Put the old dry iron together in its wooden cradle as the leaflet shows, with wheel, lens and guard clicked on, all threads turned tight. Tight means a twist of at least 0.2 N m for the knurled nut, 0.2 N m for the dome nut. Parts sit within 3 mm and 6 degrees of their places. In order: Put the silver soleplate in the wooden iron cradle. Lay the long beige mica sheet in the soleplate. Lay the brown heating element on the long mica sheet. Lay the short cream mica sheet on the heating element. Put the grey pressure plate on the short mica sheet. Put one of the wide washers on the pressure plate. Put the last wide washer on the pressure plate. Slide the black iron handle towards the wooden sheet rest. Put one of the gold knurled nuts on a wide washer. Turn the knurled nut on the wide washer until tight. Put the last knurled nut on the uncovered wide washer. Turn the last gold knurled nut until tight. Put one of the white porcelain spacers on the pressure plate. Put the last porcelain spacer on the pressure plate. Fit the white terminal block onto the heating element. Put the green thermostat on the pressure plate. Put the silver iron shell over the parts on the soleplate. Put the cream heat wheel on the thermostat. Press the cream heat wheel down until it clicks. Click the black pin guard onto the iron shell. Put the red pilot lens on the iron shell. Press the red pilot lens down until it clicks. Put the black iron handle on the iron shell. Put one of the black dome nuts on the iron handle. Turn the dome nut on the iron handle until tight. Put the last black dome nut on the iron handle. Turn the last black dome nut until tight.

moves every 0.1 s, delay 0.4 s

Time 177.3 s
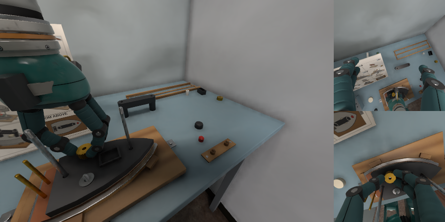C532 R463541284500600500600500501016t500482646i512516647m488516647e521435282 L441458328499586550599494512126t500575645i512426647m488426647e389433252 E492532

R500499501500532500500
R500499501500511500500
R500499501500502500500
hold
hold
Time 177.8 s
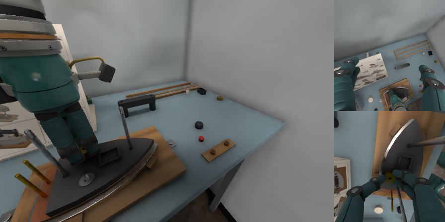C532 R463541284500600500557500418015t500483645i512516647m488515647e515430276 L441458328499586550599494512126t500575645i512426647m488426647e389433251 E492532

R500499500500496500500t500506498i500495498m500494498
R500499500500489500500t500502499i500498499m500498499
R500499500500471500500t500499500i500501500m500501500
R500500500500454500500t500498500i500502500m500502500
R500500499500447500500t500496500i500503500m500504500
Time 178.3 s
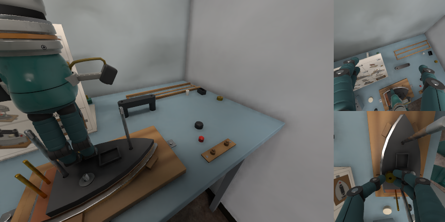C532 R463541284500600500554500416015t500484645i512516647m488516647e515430276 L441458328499586550599494512126t500575645i512426647m488426647e389433252 E492532

R500500499500445500500t500496500i500503500m500504500
R500500499500445500500
R500501499500445500500t500499500e508511509
R500501498500445500500
R500500499500449500500
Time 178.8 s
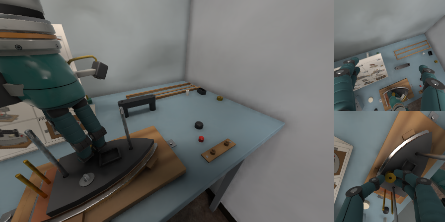C532 R463540284500600500596500472021t500480645i512518647m488519647e521435282 L441458328499586550599494512126t500575645i512426647m488426647e389433252 E492532

R500500499500469500500
R500500500500489501500
hold
hold
R500500500t500504500i500495499m500494499
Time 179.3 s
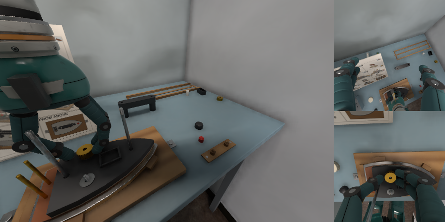C532 R463541284500600500577500564025t500479645i512520647m488521647e525441287 L441459328499586550599494512126t500575645i512426647m488426647e389433252 E492532

R500500500500501499500t500505500
R500500500500504499500i500495500m500494500
R500500500500511500500t500505500i500501500m500495500
R500500501500529500500t500502499i500499499m500499499
R499500501500546500500t500506498i500495498m500496498
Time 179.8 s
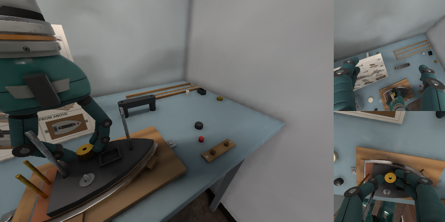C532 R463541284500600500575500567019t500481645i512518646m488517647e525442287 L441458328499586550599494512126t500575645i512426647m488426647e389433251 E492532

R500500501500553500500t500507497i500493498m500495498e489486489
R500499501500555500500i500494498m500494498
R500499501500555500500t500507497
R500499502500554500500
R500499502500555500500
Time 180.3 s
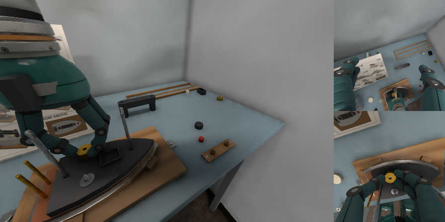C532 R463541284500600500599500511016t500483645i512517646m488516647e522437284 L441458328499586550599494512126t500575645i512426647m488426647e389433252 E492532

R501499502500551499500
R501499501500532500500
Rt500508497i500494498m500493497
R500499501t500509497i500493498m500492497
Rt500507498i500494499m500494498
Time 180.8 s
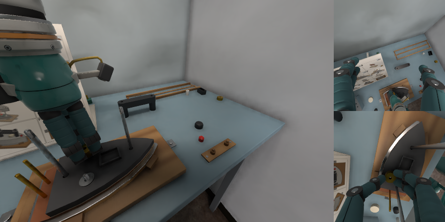C532 R463541284500600500562500421016t500483645i512517646m488516647e517431277 L441458328499586550599494512126t500575645i512426647m488426647e389433252 E492532

Rt500505498i500495499m500495498
R500499501500496499500t500502499i500498499m500498499
R500499500500489500500t500499500i500501500m500501500
R500500500500472500500t500498500i500502500m500502500
R500500499500454500500t500496500i500503500m500503500
R500501499500447500500t500497500e509510511
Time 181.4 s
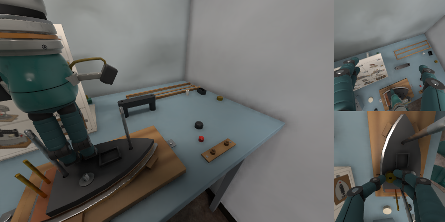C532 R463541284500600500554500416016t500484645i512517647m488516647e516431277 L441458328499586550599494512126t500575645i512426647m488426647e389433252 E492532

R500501499500446500500i500501500
R500500498500445500500t500499500m500501500
R500500498500445500500t500499500m500501500
R500500499500445500500
R500501499500449500500t500499500
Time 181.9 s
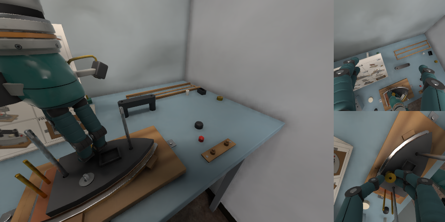C532 R463541284500600500596500472022t500480645i512520647m488519647e521435282 L441458328499586550599494512126t500575645i512426647m488426647e389433251 E492532

R501500500500469500500i500501500e504504504
R500500500500489500500
R500500500
hold
Rt500504500i500496500m500495500
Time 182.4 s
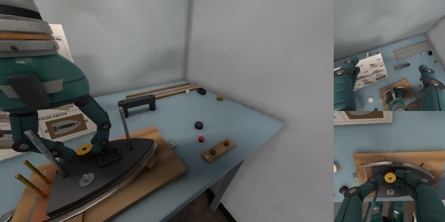C532 R463541284500600500577500564024t500479645i512520647m488520647e525441287 L441458328499586550599494512126t500575645i512426647m488426647e389433252 E492532

Ri500495500
R500500500500501501500t500504500i500495500m500495500
R500500500500504501500t500504500i500495500m500494500
R500500500500511500500t500499500i500495500m500499500
R499500500500528500500t500501499i500499499m500498499
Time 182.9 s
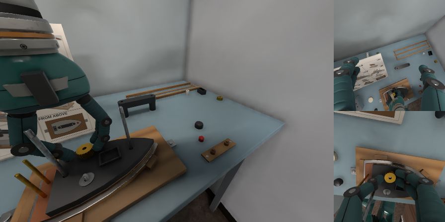C532 R463540284500600500574500567021t500480645i512519647m488518647e525441287 L441458328499586550599494512126t500575645i512426647m488426647e389433252 E492532

R499500500500545500500t500505498i500497498m500496498
R499500500500553500500t500509497i500495498m500493497
R500499501500555500500e489487488
R500499501500555500500
R500499501500555500500m500493498
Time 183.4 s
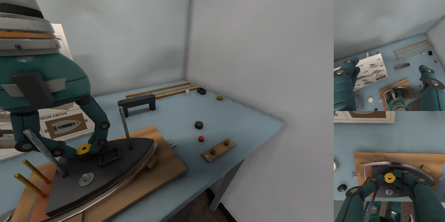C532 R463540284500600500591500541017t500481645i512516647m488516647e524439285 L441458328499586550599494512126t500575645i512426647m488426647e389433252 E492532

R500499501499555500500
R500499501500551500500i500494498e487489485
R500499501500532500500
R500499501500512500500m500492497
Rt500508497i500493497m500491497
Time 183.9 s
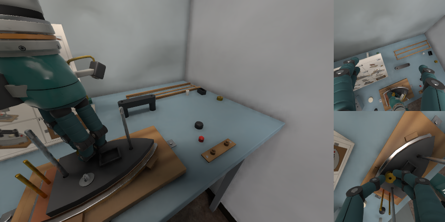C532 R463541284500600500582500442015t500483645i512515647m488516647e518432279 L441458328499586550599494512126t500575645i512426647m488426647e389433252 E492532

hold
R500499500500499500500t500506498i500495498m500493498
R499499500500495500500t500502499i500498499m500498499
R499499501500488500500t500499500i500501500m500501500
R499499500500471500500t500498500i500502500m500502500
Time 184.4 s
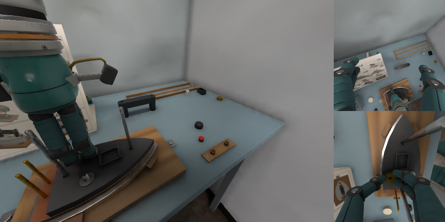C532 R463541284500600500553500415015t500484645i512515646m488516647e516430276 L441458328499586550599494512126t500575645i512426647m488426647e389433252 E492532

R500500499500455500500t500496500i500503500m500503500
R500501499500447500500m500503500
R500501500500445500500i500502500m500503500
R500500499500445500500i500502500m500503500e509511510
R500500498500445500500m500501500
